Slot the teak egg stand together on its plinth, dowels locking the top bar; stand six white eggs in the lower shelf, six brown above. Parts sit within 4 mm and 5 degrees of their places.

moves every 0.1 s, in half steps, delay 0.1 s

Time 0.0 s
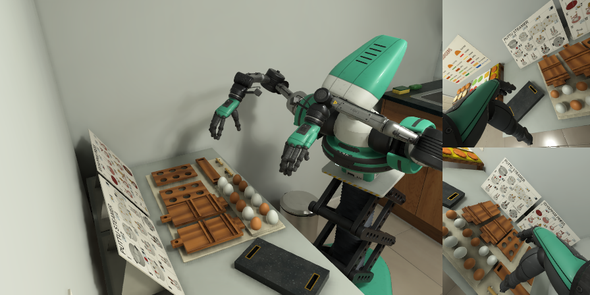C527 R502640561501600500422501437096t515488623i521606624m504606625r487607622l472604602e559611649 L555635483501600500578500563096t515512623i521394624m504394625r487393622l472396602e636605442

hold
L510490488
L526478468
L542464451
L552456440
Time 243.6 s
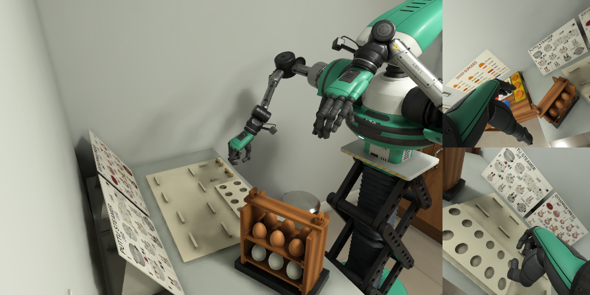C527 R512670548495600504415498448012t517528606i517566608m506543574r490540566l478539560e571588627 L566582435501600500585500553096t515512623i521394624m504394625r487393622l472396602e640585406

R474544599498510496500
R476544598496510497500
R478546597496508497500
R476548598498508496500
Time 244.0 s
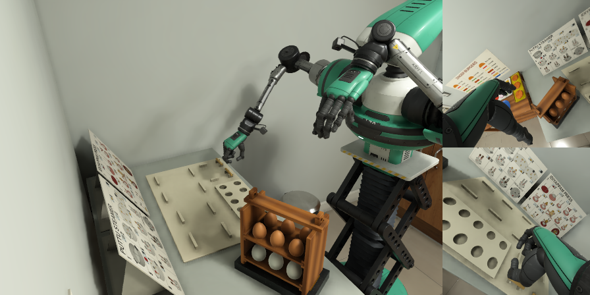C527 R507680569497600503412499453012t517528606i518566608m506543574r490540566l478539560e577582630 L566582435501600500585500553096t515512623i521394624m504394625r487393622l472396602e640585406

R476552593498508496500
R479560585499508498500
R482566570499508498500
R489562544
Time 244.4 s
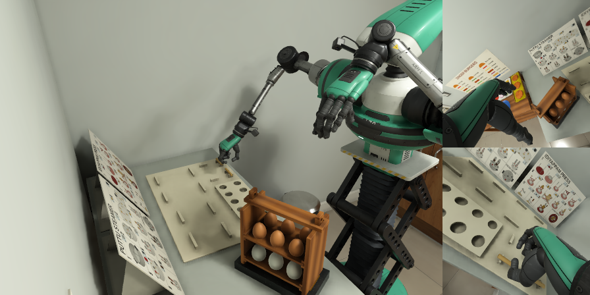C527 R503692588500600501409500458012t517528606i518566608m506543574r490540566l478539560e576583629 L566582435500600500585500553096t515512623i521394624m504394625r487393622l472396602e640585406

R495552521500504500500
R496530506500502500500
hold
hold
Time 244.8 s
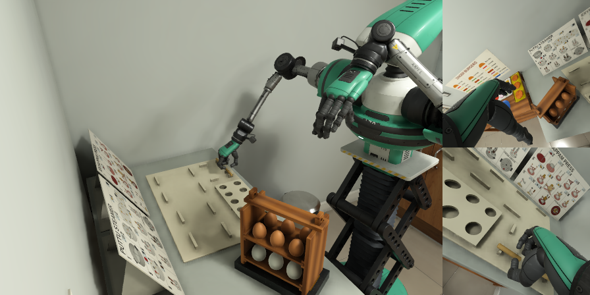C527 R501701593500600501408501460012t517528606i518566608m506543574r490540566l478539560e573590629 L566582435501600500585500553096t515512623i521394624m504394625r487393622l472396602e640585406

hold
R500510500
R500520500500502500500
R499524498
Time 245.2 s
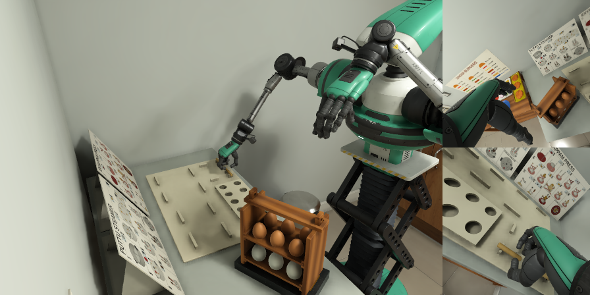C527 R501702593500600501408501460012t517528606i518566608m506543574r490540566l478539560e573590628 L566582435500600500585500553096t515512623i521394624m504394625r487393622l472396602e640585406

R497520499
R500512500
hold
hold
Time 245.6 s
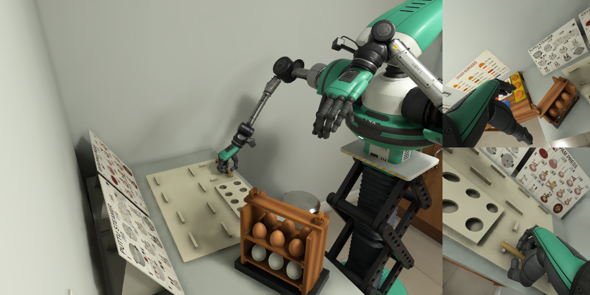C527 R501706592501600501408501461012t517528606i518566608m506543574r490540566l478539560e572594628 L566582435501600500585500553096t515512623i521394624m504394625r487393622l472396602e640585406

Rt500502500i500497500
Rt501504500i501495500
Rt501504500
Rt500503500i500495500
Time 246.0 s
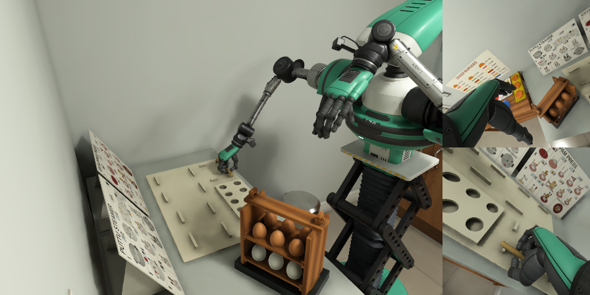C527 R501706592500600501408501461008t517531606i518563608m506543574r490540566l478539560e572594628 L566582435501600500585500553096t515512623i521394624m504394625r487393622l472396602e640585406

Rt500502500i500495500
Rt500502500i500495500
R500500500t500502500i500500499
Rt500503500i500501499
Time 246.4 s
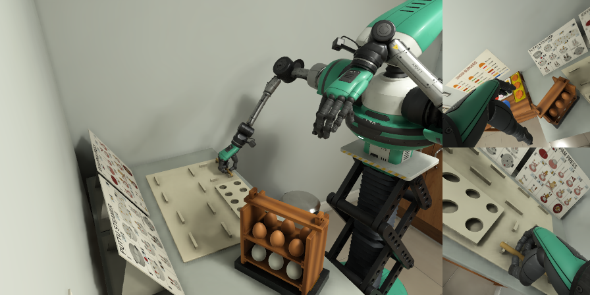C527 R501706592500600501408501461002t518534606i518559608m506543574r490540566l478539560e572594628 L566582435501600500585500553096t515512623i521394624m504394625r487393622l472396602e640585406

Rt500503500
Rt500499500
Rt500500499i500497499m500500499r500500499l501500499
Rt501502498i501495498m500500497r500500497l501500497
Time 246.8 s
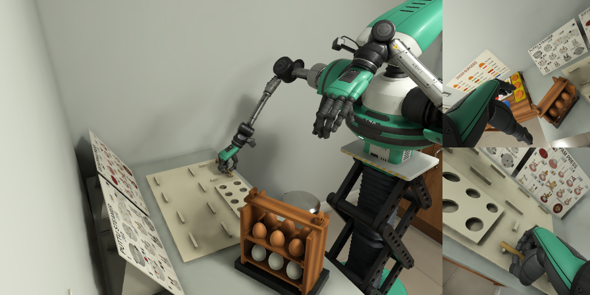C527 R501706592500600501408501461002t517535606i518560608m506543574r490540566l478539560e572594628 L566582435501600500585500553096t515512623i521394624m504394625r487393622l472396602e640585406

hold
Rm500500497r500500497l500500497
Rm500500497r500500497
Rm500500497r500500497l500500498
